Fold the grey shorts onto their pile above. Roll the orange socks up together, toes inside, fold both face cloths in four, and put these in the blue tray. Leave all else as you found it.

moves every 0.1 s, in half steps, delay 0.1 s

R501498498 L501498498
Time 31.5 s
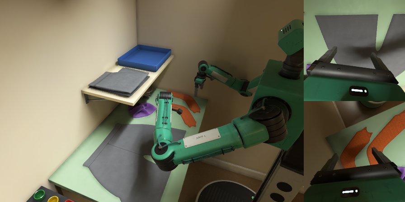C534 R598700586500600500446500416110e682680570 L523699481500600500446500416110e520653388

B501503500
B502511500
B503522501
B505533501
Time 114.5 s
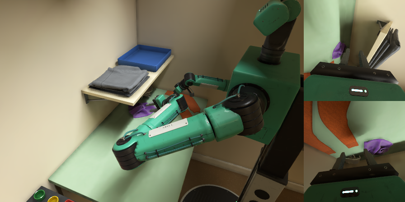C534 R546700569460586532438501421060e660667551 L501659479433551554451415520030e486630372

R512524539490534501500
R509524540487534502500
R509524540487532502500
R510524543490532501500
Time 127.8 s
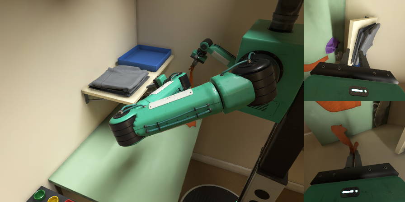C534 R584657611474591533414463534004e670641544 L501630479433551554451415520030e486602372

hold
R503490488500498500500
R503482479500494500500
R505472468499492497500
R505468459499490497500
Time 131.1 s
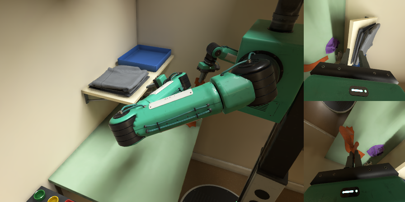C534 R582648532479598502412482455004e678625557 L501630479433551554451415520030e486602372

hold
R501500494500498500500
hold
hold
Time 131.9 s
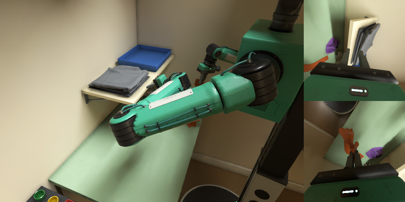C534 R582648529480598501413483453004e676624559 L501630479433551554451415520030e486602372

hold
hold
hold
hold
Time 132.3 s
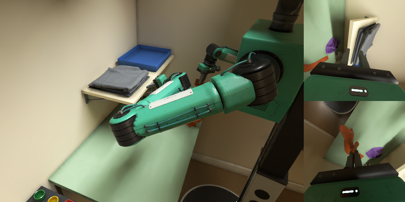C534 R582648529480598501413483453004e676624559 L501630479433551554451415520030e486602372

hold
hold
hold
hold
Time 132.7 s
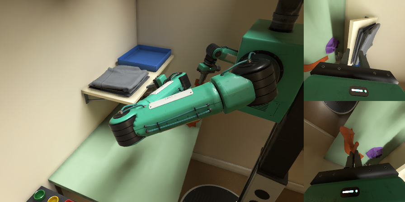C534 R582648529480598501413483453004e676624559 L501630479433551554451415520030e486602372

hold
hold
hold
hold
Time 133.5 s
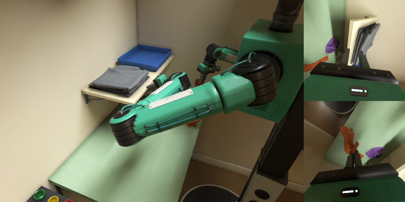C534 R582648529480598501413483453004e676624559 L501630479433551554451415520030e486602372

hold
hold
hold
hold
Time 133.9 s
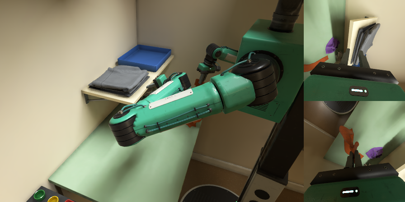C534 R582648529480598501413483453004e676624559 L501630479433551554451415520030e486602372

hold
hold
hold
hold
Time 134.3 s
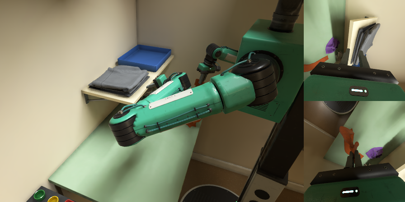C534 R582648529480598501413483453004e676624559 L501630479433551554451415520030e486602372

hold
hold
hold
hold
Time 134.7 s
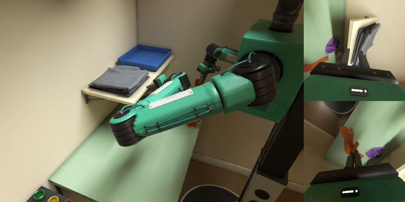C534 R582648529480598501413483453004e676624559 L501630479433551554451415520030e486602372

hold
hold
hold
hold
hold
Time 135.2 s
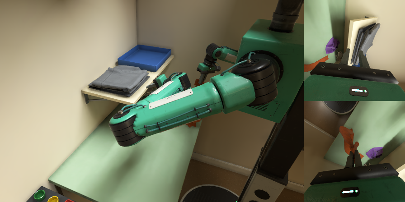C534 R582648529480598501413483453004e676624559 L501630479433551554451415520030e486602372

hold
R503502495500494500500
R504508493500490500500
R505514491500486500500
R505516491500482500500
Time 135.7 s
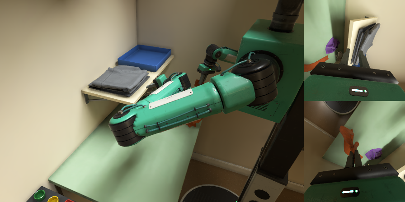C534 R583649529480598500416483449004e676624559 L501630479433551554451415520030e486602372

R504518493500480500500
R502518497500480500500
R499520502500482500500
R497520510500486500500
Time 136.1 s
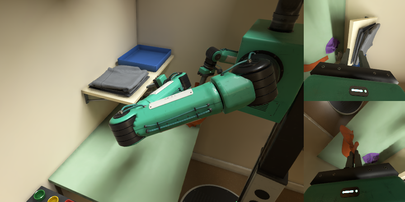C534 R583654528480598497424483438004e679622559 L501630479433551554451415520030e486602372

R494518518500492500500
R494516522500494500500
R492514526
R490512525500496500500
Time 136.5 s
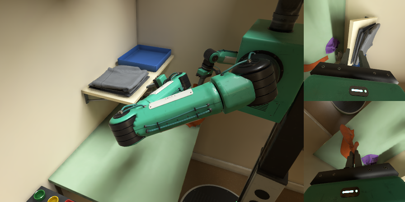C534 R581658532481598496428483433004e680620560 L501630479433551554451415520030e486602372

R490512525502496501500
R490514525
R490516525502502501500
R491516523502506501500
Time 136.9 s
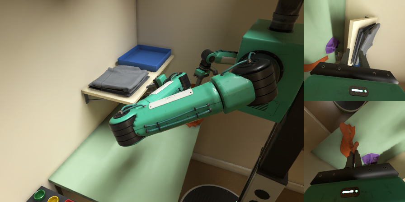C534 R579661538481598496429483432004e680620560 L501630479433551554451415520030e486602372

R491516523502508501500
R491518523500510500500
R490518522502510501500
R490518522502508501500
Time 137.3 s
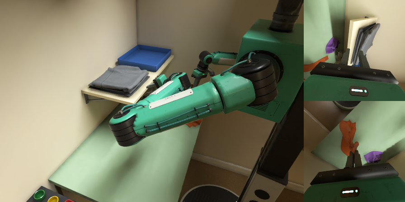C534 R577666544480598498425483436004e679621560 L501630479433551554451415520030e486602372

R491516520502508501500
R491518520502510501500
R491518520502512501500
R490518522502512501500
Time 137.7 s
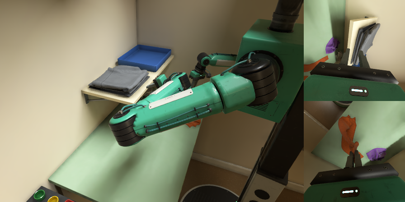C534 R575670549480598500420483442004e678623559 L501630479433551554451415520030e486602372

R490518522501514503500
R491520520501514503500
R492520521502514501500
R492520518502514501500
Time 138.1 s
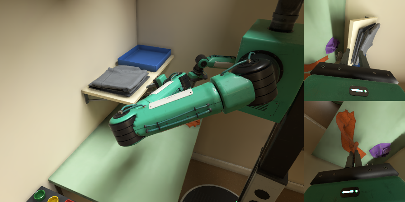C534 R572674553479598502415483450004e677625557 L501630479433551554451415520030e486602372

R491520520500514500500
R491520520500514500500
R491520520502514501500
R492520518502514501500
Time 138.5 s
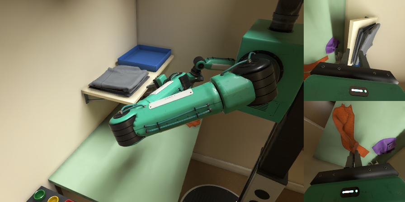C534 R570679558479598505411483459004e675628556 L501630479433551554451415520030e486602372

R495514513502512501500
R496508507502508501500
R499504502
R500500500500502500500
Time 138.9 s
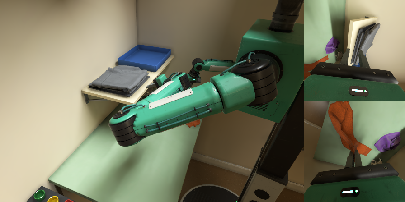C534 R569683561479597507408483465004e674630554 L501630479433551554451415520030e486602372

hold
hold
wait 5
R498502503500504500500
R494504510500510500500
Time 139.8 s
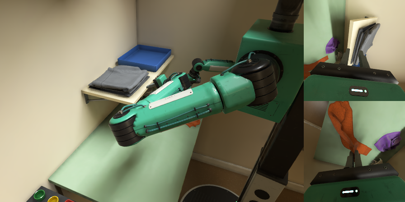C534 R569683561479598507408483466004e674631554 L501630479433551554451415520030e486602372

R490508517502518501500
R490510522503522502500
R489514524503522502500
R487514523501522503500
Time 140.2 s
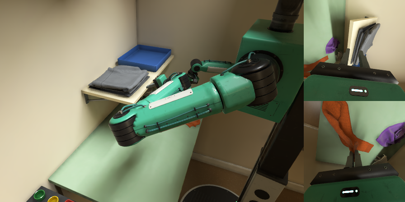C534 R567685566480597511404482478004e671633552 L501630479433551554451415520030e486602372

R485516522501524503500
R484516521503524502500
R486516520503524502500
R485516519502524501500
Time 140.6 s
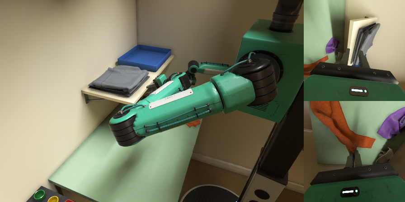C534 R563689571480597515402481494004e667637550 L501630479433551554451415520030e486602372

R484516516502522501500
R484518516502522504500
R484520516502520504500
R482520515501516503500
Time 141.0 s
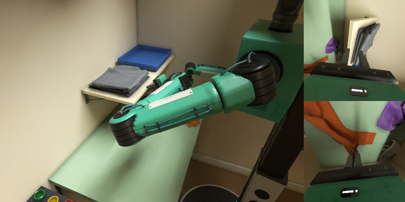C534 R559693575482596519403479511004e662641547 L501630479433551554451415520030e486602372

R480520514502512501500
R480522514502512501500
R480524514501512503500
R481524512501512503500
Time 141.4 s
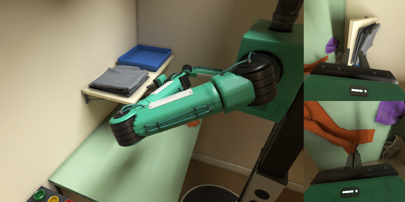C534 R555698578483596522404479520004e656644544 L501630479433551554451415520030e486602372

R481522512501512503500
R481522512501512503500
R482524511502512501500
R482524508502512501500
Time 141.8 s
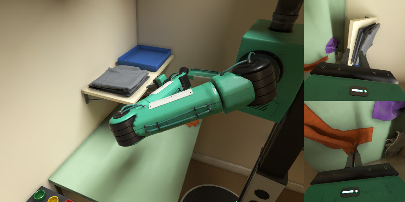C534 R551704581483596523407477528004e650646542 L501630479433551554451415520030e486602372

R481524510502512501500
R480526507499510502500e467504497
R482526508500506500500
R481524505499502497500
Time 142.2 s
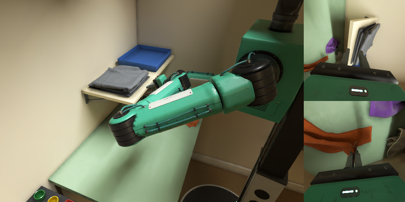C534 R546710584485596525409477535004e644647541 L501630479433551554451415520030e486602372

R481524505
R481524505499500497500
R483528502498500496500
R481526501498500496500
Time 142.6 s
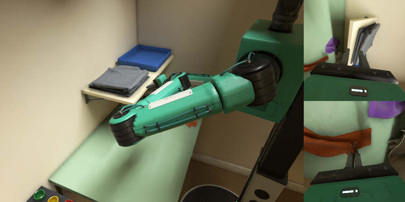C534 R542716585487596524409479536004e637648540 L501630479433551554451415520030e486602372

R481526501498500496500
R481524501500500496500
R487518499
R491510499
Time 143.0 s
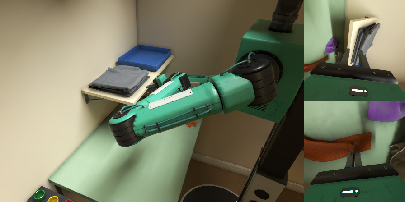C534 R538722585490597523408483536004e628647539 L501630479433551554451415520030e486602372

R498506499498502499500
hold
R501498498500500500500
hold
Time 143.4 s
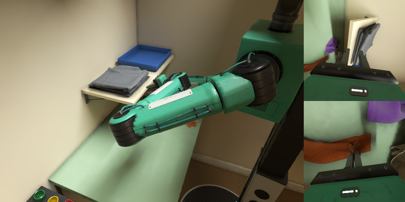C534 R537723585491597522408483536004e626647538 L501630479433551554451415520030e486602372

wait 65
R501500498499500497500
R499504497498500496500
R498510496495500493500
R499516497493500489500
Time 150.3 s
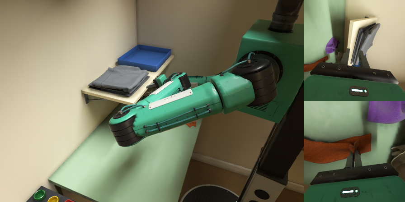C534 R537724585492597522408485536004e624647538 L501630479433551554451415520030e486602372

R501516498493500489500
R501516498493500489500
R505516496494500490500
R507514495493500492500
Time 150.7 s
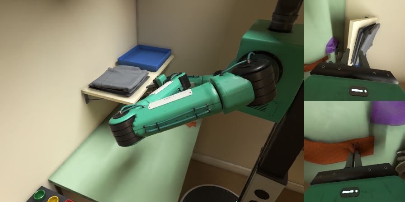C534 R536728585500599516407494536004e617645538 L501630479433551554451415520030e486602372

R508510498497500494500
R505504499498500496500
R505502496
hold
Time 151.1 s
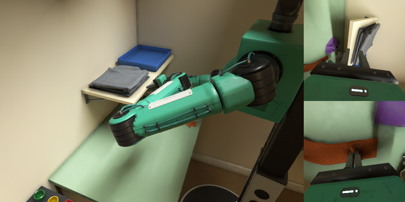C534 R537731585505599513407500536004e613643538 L501630479433551554451415520030e486602372

hold
hold
hold
R491500504500500500540
R479500509500500500540
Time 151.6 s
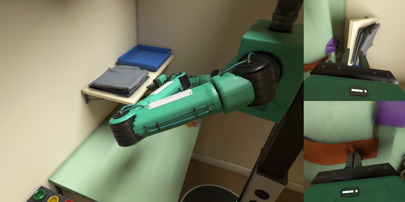C534 R537731585505599513407500536005e613643538 L501630479433551554451415520030e486602372

R472498512500500500540
R475498511500500500528
R485500505
R497504501
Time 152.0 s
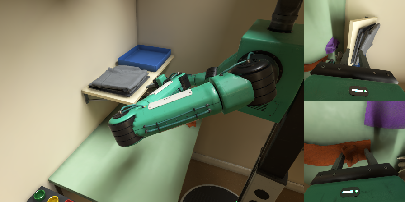C534 R531731587505599513407500536064e605639538 L501630479433551554451415520030e486602372

R503506499
R501504498
hold
hold
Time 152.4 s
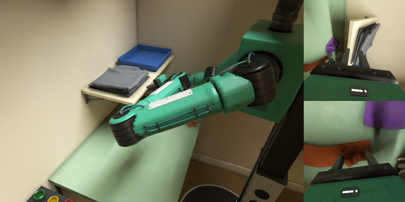C534 R531732587505599513407500536064e602638538 L501630478433551554451415520030e486602372

hold
R503506499
R504510498
hold
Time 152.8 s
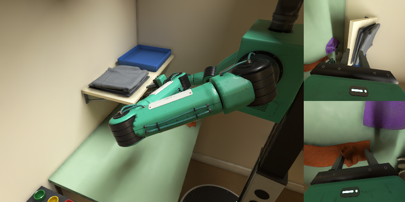C534 R531733587506599513407501536064e601638538 L501630478433551554451415520030e486602372

hold
hold
R504508498502502501497
hold
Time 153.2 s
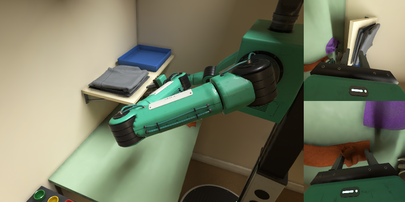C534 R531733587506599513407501536064e601637538 L501630478433551554451415520030e486602372

R504508498501500503497
hold
R503508499501500503497
hold
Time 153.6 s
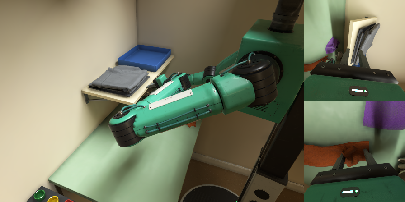C534 R531733587506599513407501536057e601637538 L501630478433551554451415520030e486602372

R503508499501500503497
hold
R504508498501500503497
hold
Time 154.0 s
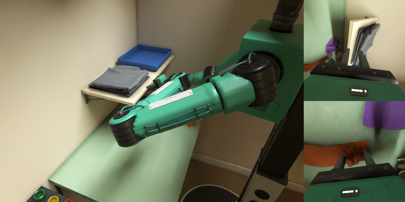C534 R531733587506599513407501536052e600637538 L501630478433551554451415520030e486602372

R504508498501502503497
hold
R504508498499500502497
hold
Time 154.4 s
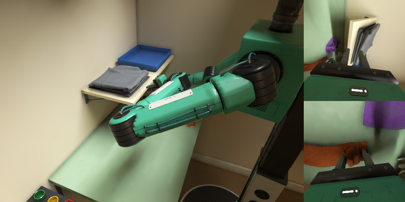C534 R531733587506599513407501537046e601638538 L501630478433551554451415520030e486602372

R503508499502500501497
hold
R504508498501500503497
hold
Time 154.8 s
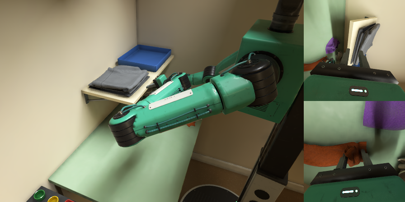C534 R531733587506599513407501537041e600637538 L501630478433551554451415520030e486602372

R504508500501500503497
hold
R504508498502500501497
hold
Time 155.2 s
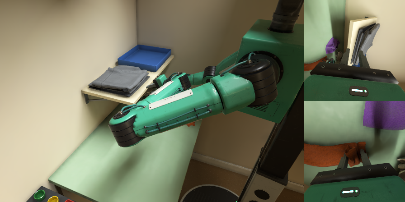C534 R531733587506599513407501536036e601638538 L501630478433551554451415520030e486602372

R504508498499500502497
hold
R504508500501502503497
hold
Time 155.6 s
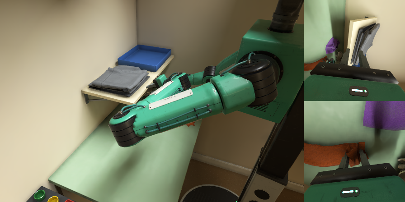C534 R531733587506599513407501536031e600637538 L501630478433551554451415520030e486602372

R504508498502500501497
hold
R504508498499500502497
hold
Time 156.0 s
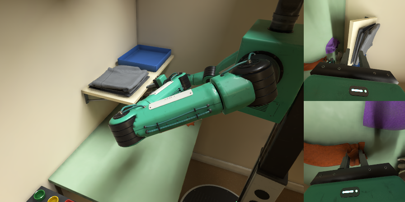C534 R531733587506599513407501536026e601638538 L501630478433551554451415520030e486602372

R505508499500500500497
R505508499502500501500
R503508499502500501497
hold
